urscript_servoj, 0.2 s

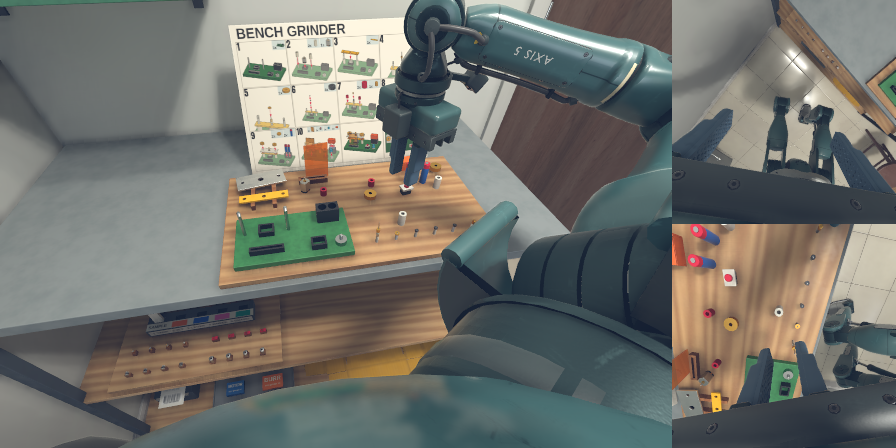R joints 130 90 -116 122 -82 101 -50, 327 -395 148, 0 1 -100, -99 12 0, 26. L joints 147 40 -114 101 134 -98 55, 376 179 340, 0 0 -100, 0 -100 0, 110. Torso joints 332. Base. Head -40 46. Camera 91 -52 441, 53 -45 -72, -65 -76 0
servoj([2.2729, 1.5681, -2.0302, 2.1306, -1.4353, 1.7685, -0.8722]) # right
rq_move(194) # right
servoj([2.5597, 0.6920, -1.9862, 1.7563, 2.3306, -1.7120, 0.9582]) # left
rq_move(0) # left
set_torso([0.332])
set_base([0.000, 0.000, 0.0000])
set_head([-0.7025, 0.8000])

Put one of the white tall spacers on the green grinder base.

servoj([2.2121, 1.6093, -2.0582, 2.1276, -1.5078, 1.7058, -0.7628]) # right
set_base([0.000, 0.000, -0.0004])
